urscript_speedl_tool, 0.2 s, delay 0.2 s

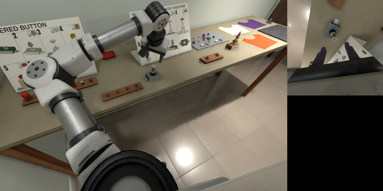R 52 345 531, 5 92 39, -92 -11 38, 60. Base. Camera 1351, 0 77 64, 100 0 0

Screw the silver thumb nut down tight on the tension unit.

speedl(in_tool([0.008, -0.002, -0.033, -0.11, -0.33, 0.01]), a=5)
rq_move(116)
set_base([0.000, 0.000, 0.00])
